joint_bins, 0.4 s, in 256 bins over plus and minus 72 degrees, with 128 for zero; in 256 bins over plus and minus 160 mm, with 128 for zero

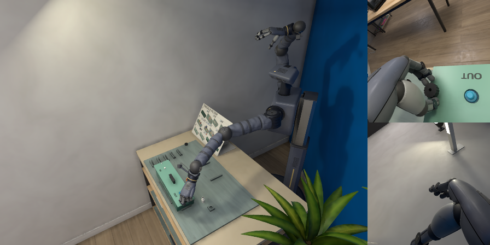R joints 163 12 -54 73 88 -104 36, 222 8 826, 68 7 -73, 59 54 60, 96, tips 15 -12 123, 21 106 124, 4 106 125, -13 107 122, -28 104 102. L joints 82 39 105 43 -95 -42 10, 398 853 107, 8 0 -100, 1 -100 0, 32, tips 14 -22 124, 24 -71 126, 6 -69 126, -10 -40 59, -22 -40 54. Torso joints 694. Base. Camera -142 1558 1219, 48 -70 -53, -85 -51 -10

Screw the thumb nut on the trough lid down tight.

128 128 128 128 128 128 128 255 128 128 128 128 128 128 128 128 128 128 128 128 128 128 128 115 127 107 114 114 106 220 69 128 128 128 128 134 128 128 133 128 128 128 134 129 129 133 128 128 128 128
